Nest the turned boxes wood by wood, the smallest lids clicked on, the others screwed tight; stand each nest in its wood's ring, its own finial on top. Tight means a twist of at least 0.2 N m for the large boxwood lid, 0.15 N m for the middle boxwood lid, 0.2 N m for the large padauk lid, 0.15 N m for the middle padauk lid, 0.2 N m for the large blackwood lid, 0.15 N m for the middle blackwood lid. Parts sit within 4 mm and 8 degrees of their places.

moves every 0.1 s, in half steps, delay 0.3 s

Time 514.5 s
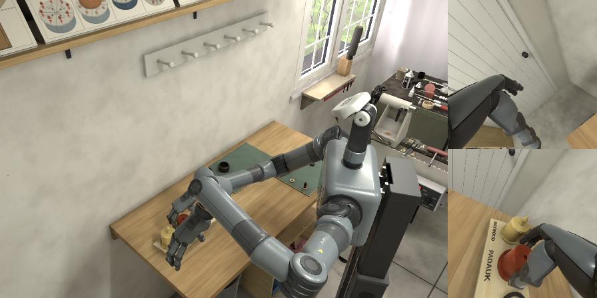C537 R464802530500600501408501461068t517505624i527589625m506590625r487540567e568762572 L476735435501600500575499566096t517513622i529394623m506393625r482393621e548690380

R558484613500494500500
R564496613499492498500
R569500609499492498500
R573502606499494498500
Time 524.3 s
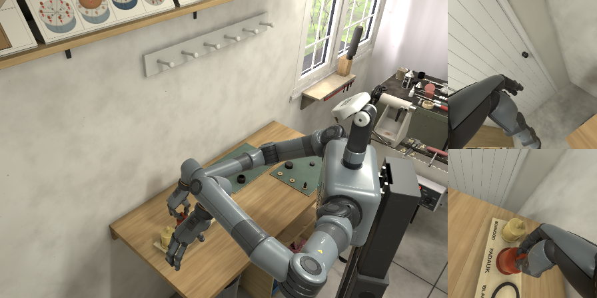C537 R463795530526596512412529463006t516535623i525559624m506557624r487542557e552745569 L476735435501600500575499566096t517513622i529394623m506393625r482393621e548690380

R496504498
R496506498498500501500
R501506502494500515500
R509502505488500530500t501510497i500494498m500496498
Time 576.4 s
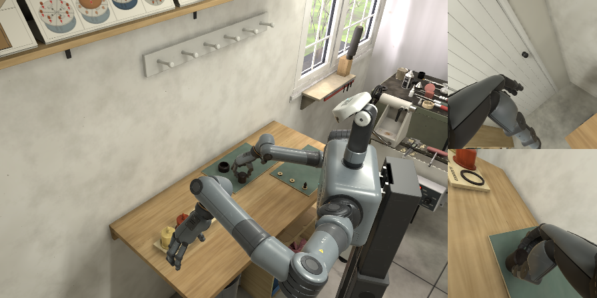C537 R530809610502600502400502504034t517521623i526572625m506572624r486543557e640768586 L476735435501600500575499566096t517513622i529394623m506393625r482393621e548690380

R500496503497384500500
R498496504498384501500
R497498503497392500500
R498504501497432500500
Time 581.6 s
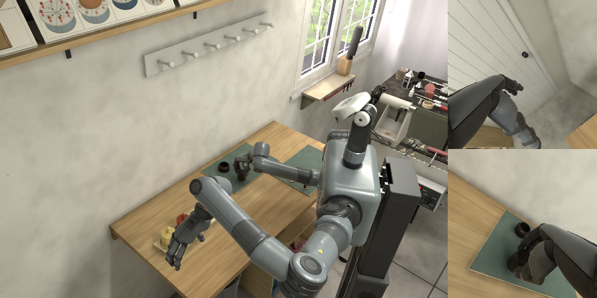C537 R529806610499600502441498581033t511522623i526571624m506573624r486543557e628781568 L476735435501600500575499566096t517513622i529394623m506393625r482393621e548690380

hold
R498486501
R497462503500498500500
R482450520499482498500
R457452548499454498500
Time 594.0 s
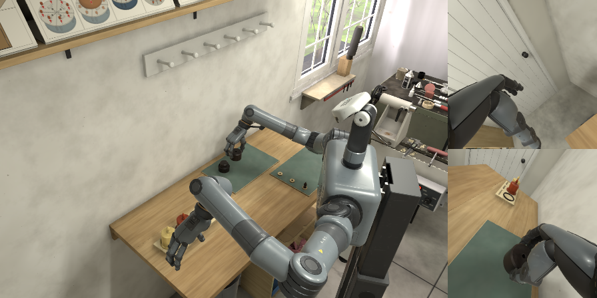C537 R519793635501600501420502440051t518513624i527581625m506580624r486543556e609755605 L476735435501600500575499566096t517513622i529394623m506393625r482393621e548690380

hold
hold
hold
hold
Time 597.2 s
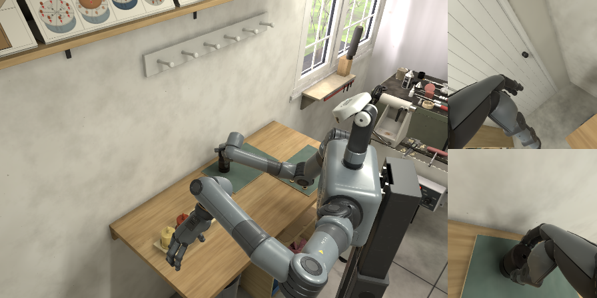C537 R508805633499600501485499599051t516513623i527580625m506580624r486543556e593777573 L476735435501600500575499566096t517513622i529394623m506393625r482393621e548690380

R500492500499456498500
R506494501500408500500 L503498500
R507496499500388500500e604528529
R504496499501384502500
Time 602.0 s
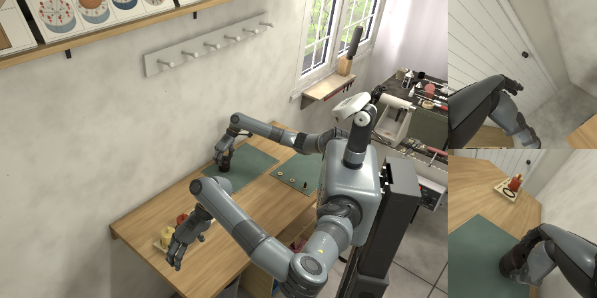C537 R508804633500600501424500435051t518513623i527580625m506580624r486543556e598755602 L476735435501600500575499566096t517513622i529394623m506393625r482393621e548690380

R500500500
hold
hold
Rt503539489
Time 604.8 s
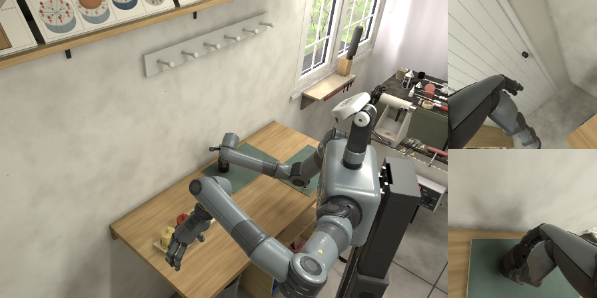C537 R508804632501600501468499595051t518513623i527580625m506580624r486543556e596777575 L476735435501600500575499566096t517513622i529394623m506393625r482393621e548690380

R500498500498384501500
R501496502498384501500
R503496503498384501500
R501496504497384503500
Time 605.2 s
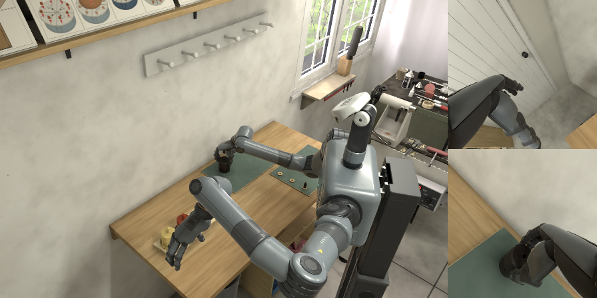C537 R508805632502600502411501546051t517513623i527580625m506580624r486543556e608774584 L476735435501600500575499566096t517513622i529394623m506393625r482393621e548690380

R498496504497384500500
R497498503498410501500
R498506501497458503500
R502510499497516500500
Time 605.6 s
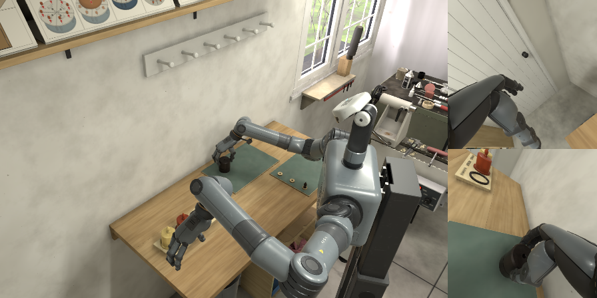C537 R508805633501600503413502451051t517513623i527580625m506580624r486543556e603758601 L476735435501600500575499566096t517513622i529394623m506393625r482393621e548690380

R503510495499572498500e558544476
R503510495499606498500e575560459
R502510496500616500500e562560449
R499510498500618500500e533560439
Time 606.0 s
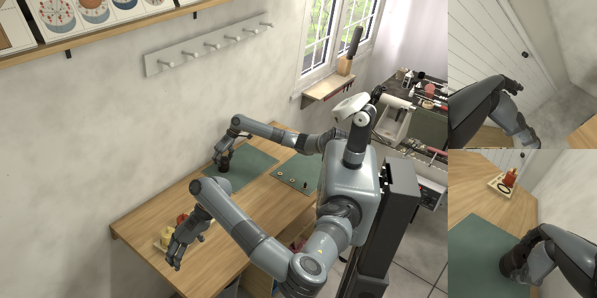C537 R508805633500600502410501456051t516513623i527580625m506580624r486543556e604759600 L476735435501600500575499566096t517513622i529394623m506393625r482393621e548690380

R499510498500618500500e500558430
R499510498500618500500e471550426
R499510498500618500500
R497510500500618500500
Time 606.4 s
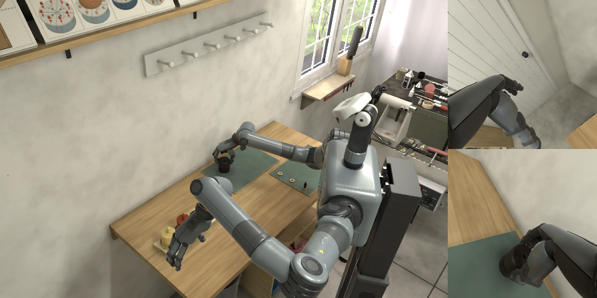C537 R508805633500600501405500531051t516513623i527580625m506580624r486543556e612769592 L476735435501600500575499566096t517513622i529394623m506393625r482393621e548690380

R497508500499618498500
R497508500499618498500
R496510501500618497500
R497504500502590499500
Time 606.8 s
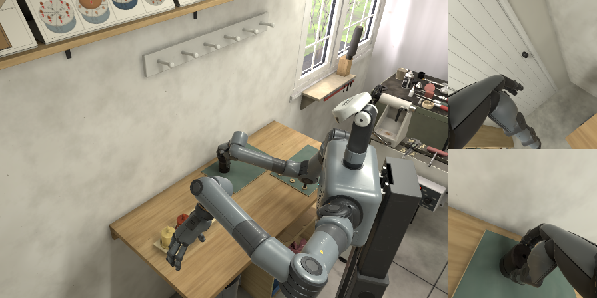C537 R508805633499600501463499593051t516513623i527580625m506580624r486543556e601777577 L476735435501600500575499566096t517513622i529394623m506393625r482393621e548690380

R499496498502544499500
R500492500499486498500e515504509
R503492500500430500500e569524521
R504494499500396500500e598530526
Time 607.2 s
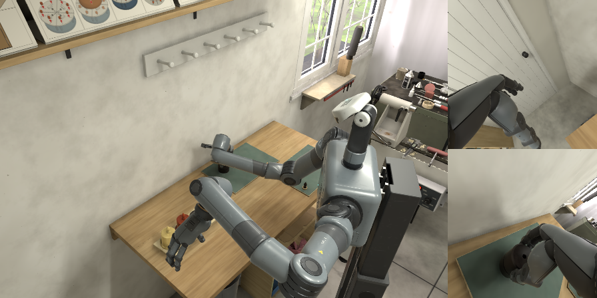C537 R507805633500600502534498594051t516513623i527580625m506580624r486543556e580772570 L476735435501600500575499566096t517513622i529394623m506393625r482393621e548690380

R504496499500384500500
R503496500500382500500
R500498500498384501500
R500498500498384501500e569472565
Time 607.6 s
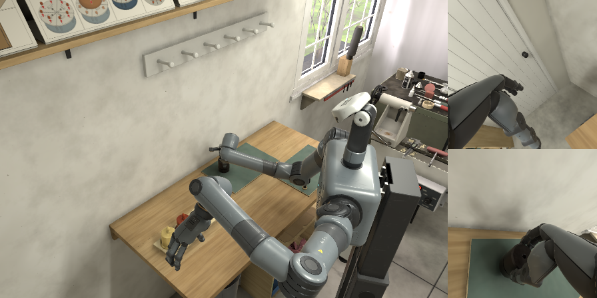C537 R508804632501600502468499595051t517513623i527580625m506580625r486543556e596777575 L476735435501600500575499566096t517513622i529394623m506393625r482393621e548690380

R501496502500384503500
R503494503498384501500
R503494503498384501500e490442567
R498496501498384501500
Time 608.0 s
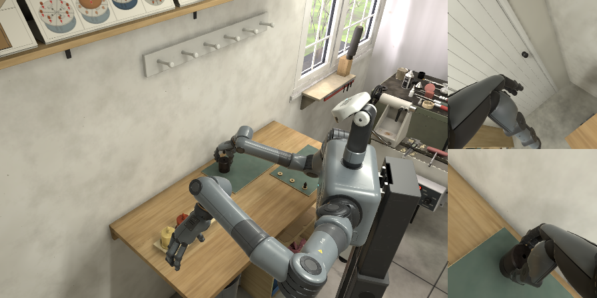C537 R508805632502600502406501535051t517513623i527580625m506580625r486543556e611771589 L476735435501600500575499566096t517513622i529394623m506393625r482393621e548690380

R495496504498386501500
R498494504496412501500
R498492501496458501500
R502494499498488501500
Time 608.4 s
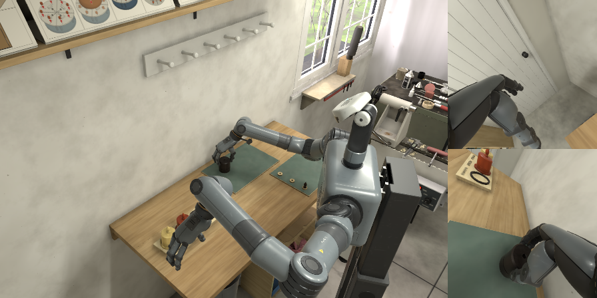C537 R508805633501600503413502451051t517513623i527580625m506580624r486543556e603758601 L476735435501600500575499566096t517513622i529394623m506393625r482393621e548690380

hold
hold
hold
hold
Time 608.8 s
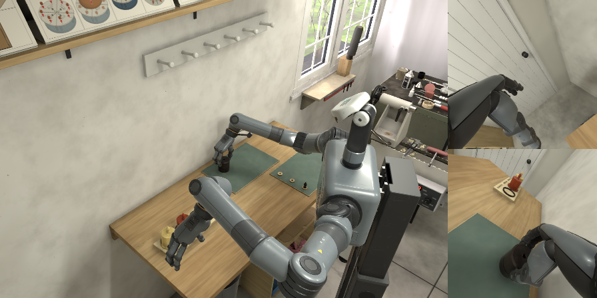C537 R508804633500600502424501435051t517513623i527580625m506580625r486543556e598755602 L476735435501600500575499566096t517513622i529394623m506393625r482393621e548690380

R498508501500502500500
R501514502500510500500
R503510500502550499500
R503508497500592497500e574552471
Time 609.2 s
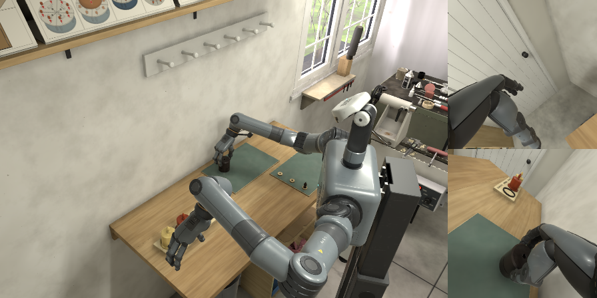C537 R508804633500600501424501435051t517513623i527580625m506580625r486543556e598755603 L476735435501600500575499566096t517513622i529394623m506393625r482393621e548690380

R503508497500612500500e570560456
R502510499500616500500e547560444
R502508499500618500500e515558433
R499508498500618500500
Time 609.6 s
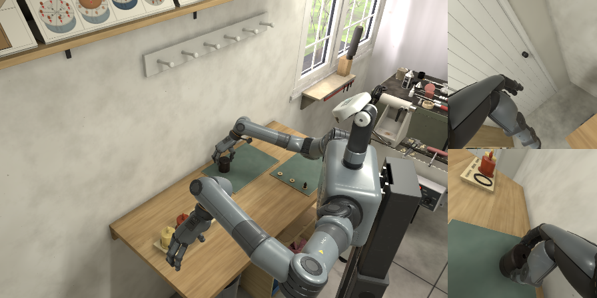C537 R508805633501600502401501488051t517513623i527580625m506580624r486543556e610764597 L476735435501600500575499566096t517513622i529394623m506393625r482393621e548690380

R499508498502618499500
R499508498502616499500
R499508498500616500500
R497508500499618498500
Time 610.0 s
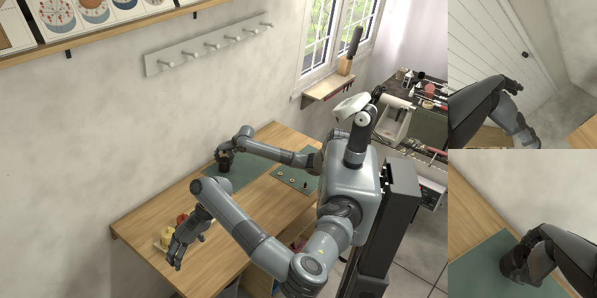C537 R508805633500600501420499561051t517513623i527580625m506580624r486543556e610773586 L476735435501600500575499566096t517513622i529394623m506393625r482393621e548690380

R497508500500618497500e394478468
R497506500500608497500
R497498500500568497500
R499492498500516497500
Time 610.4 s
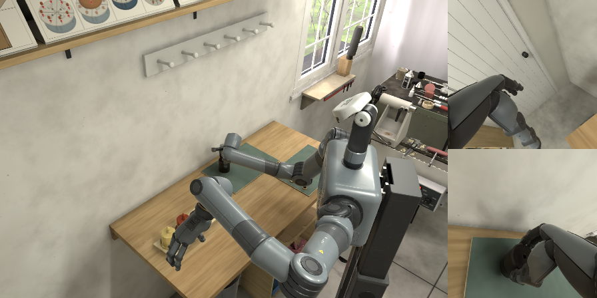C537 R508805633499600501497499600051t516513623i527580625m506580624r486543556e593776573 L476735435501600500575499566096t517513622i529394623m506393625r482393621e548690380

R503492500500456500500
R506492501500408500500
R506494498500388500500e603526532
R503496497500384500500
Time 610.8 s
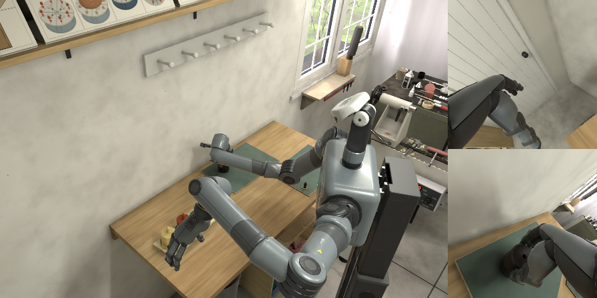C537 R507805633500600501522499598051t517513623i527580625m506580625r486543556e583773571 L476735435501600500575499566096t517513622i529394623m506393625r482393621e548690380

R500498500500382500500
R498498501498382501500
R501498502498384501500
R503496500498384501500
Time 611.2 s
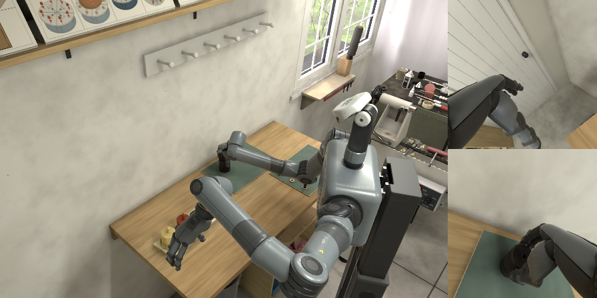C537 R508804633502600502440500580051t517513623i527580625m506580625r486543556e604776579 L476735435501600500575499566096t517513622i529394623m506393625r482393621e548690380

R501496502498382501500
R500494503498384501500
R498494504497384503500
R498496504497392503500
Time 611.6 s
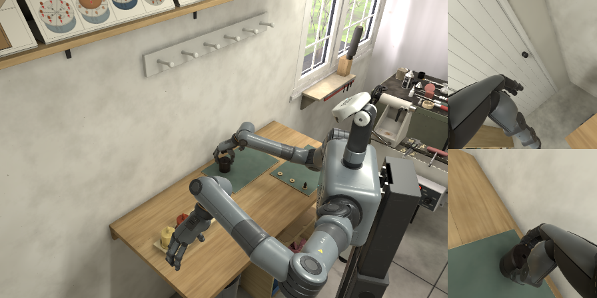C537 R508805632502600502401502515051t517513623i527580625m506580625r486543556e611770590 L476735435501600500575499566096t517513622i529394623m506393625r482393621e548690380

R498502501497434503500
R499508498498484501500
R503508497500544500500
R503508497500594500500e574554471
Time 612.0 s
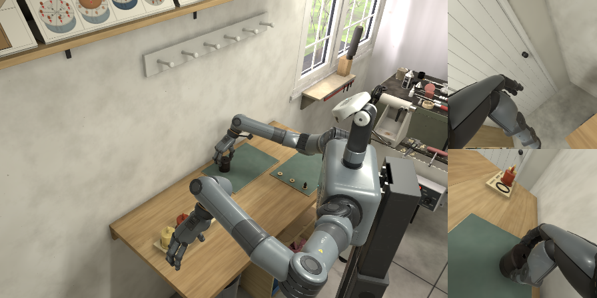C537 R508805634501600502421502439051t517513623i527580625m506580625r486543556e601756602 L476735435501600500575499566096t517513622i529394623m506393625r482393621e548690380

R502510496500614500500e571562455
R500508497500616500500e547560444
R499508498500616500500e514558435
R499508498500618500500t506539489m499481495
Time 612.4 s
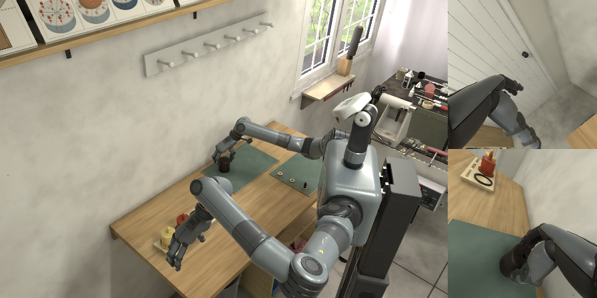C537 R508805633501600502403501477051t516513623i527580624m506580624r486543556e606760600 L477735435501600500575499566096t517513622i529394623m506393625r482393621e548690380

R499508498500618500500
R496508498500618500500
R496508498499618498500
R496508498500618497500
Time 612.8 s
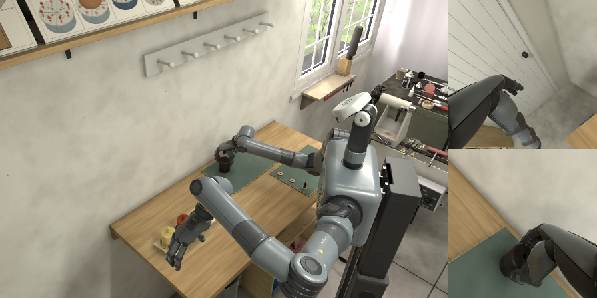C537 R508805633500600501427499569051t517513623i527580625m506580624r486543556e608775583 L476735435501600500575499566096t517513622i529394623m506393625r482393621e548690380

R496508498500618497500
R496506498502608499500e398466480
R497498500502568499500
R501492502499516498500
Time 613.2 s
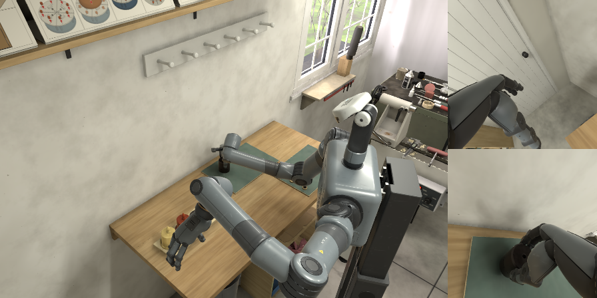C537 R508805633500600501508499600051t518513623i527580625m506580624r486543556e587775572 L476735435501600500575499566096t517513622i529394623m506393625r482393621e548690380

R501490502499456498500
R503492500500408500500
R506496498500388500500 L504498499
R504496499500384500500t503539489i499480496m499482495e603512540
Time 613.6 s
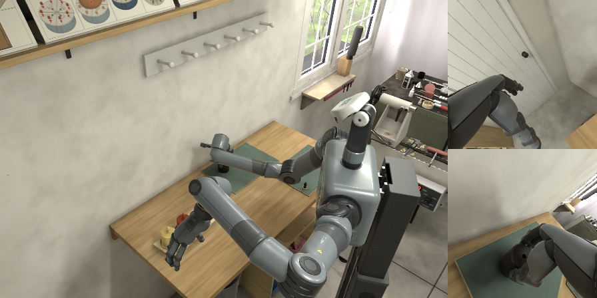C537 R507805633501600501530499596051t518513623i527580625m506580624r486543556e580772571 L476735435501600500575499566096t517513622i529394623m506393625r482393621e548690380

R500498500498384501500
R500498500498382501500
R501498502500382503500
R501496502500384503500
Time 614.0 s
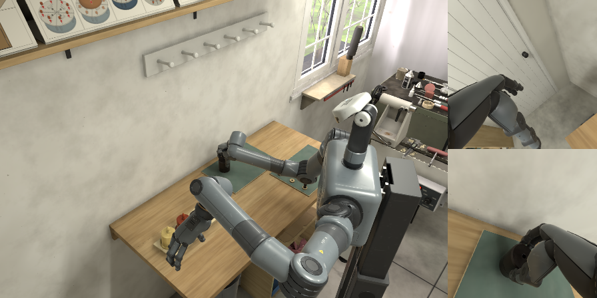C537 R508805633502600501440500580051t518513623i527580624m506580624r486543556e604776580 L476735435501600500575499566096t517513622i529394623m506393625r482393621e548690380

R501494502498384501500
R498494501498384501500
R497496503497384503500e441440548
R498494504496394501500
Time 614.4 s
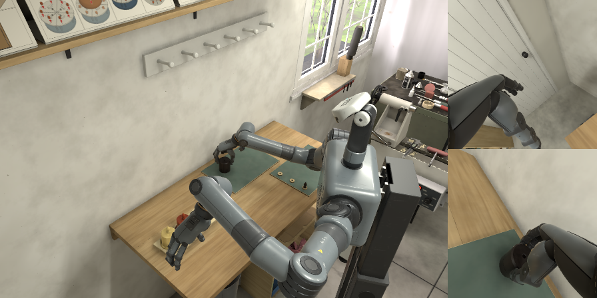C537 R509805633502600502400502504051t518513623i527580624m506580624r486543556e611766595 L476735435501600500575499566096t517513622i529394623m506393625r482393621e548690380

R498492501497434503500
R500492500498476501500
Rt502539490i499480497
hold
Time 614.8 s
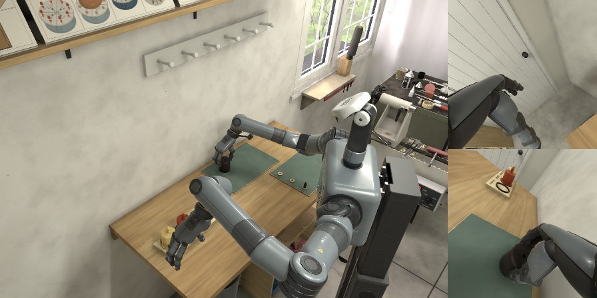C537 R508805634501600502420502440051t518513623i527580624m506580624r486543556e601757602 L476735435501600500575499566096t517513622i529394623m506393625r482393621e548690380

hold
hold
hold
hold
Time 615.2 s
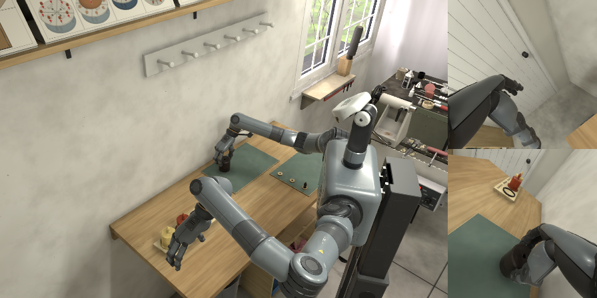C537 R509804633500600501423501436051t516513623i527580625m506580625r486543556e598755603 L476735435501600500575499566096t517513622i529394623m506393625r482393621e548690380

hold
R500508500
R498518501500508500500
R497514500500550500500t505539489i499480496m499481495
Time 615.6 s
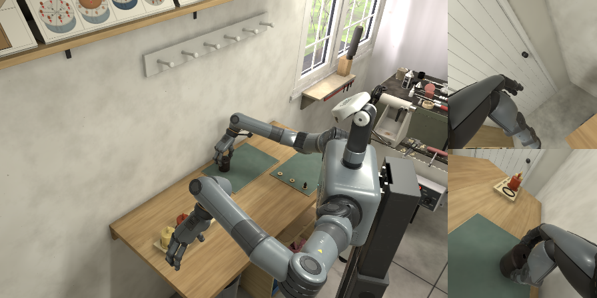C537 R508804633500600501423501436051t516513623i527580625m506580625r486543556e598755603 L476735435501600500575499566096t517513622i529394623m506393625r482393621e548690380

R499512498502592499500
R500512497500612500500e574560458
R497510497500616500500e547562444 L498500501
R497510497500616500500e515562433
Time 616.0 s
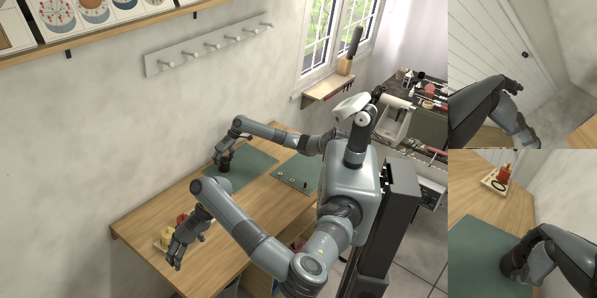C537 R508805633501600502410501457051t516512623i527580624m506580624r486543556e602757602 L476735435501600500575499566096t517513622i529394623m506393625r482393621e548690380

R497510497500616500500e485556425
R497510497500618500500e458546426
R497510497502618499500e436530434
R497510497502618499500t507539490i499481497e418514443
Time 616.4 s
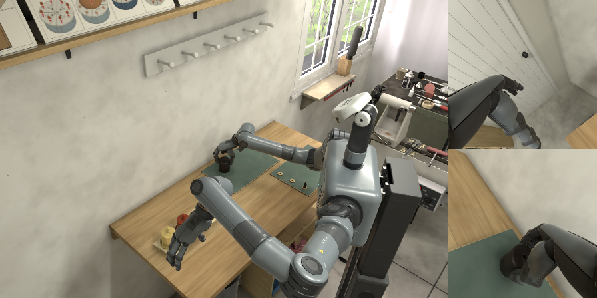C537 R508806633500600501409500541051t516513623i527580624m506580624r486543556e612770591 L477735435501600500575499566096t517513622i529394623m506393625r482393621e548690380

R497510500499618498500e405498453
R497510500499616498500e393480464
R496508498500608497500e396466474 L497500503
R496500498500568497500
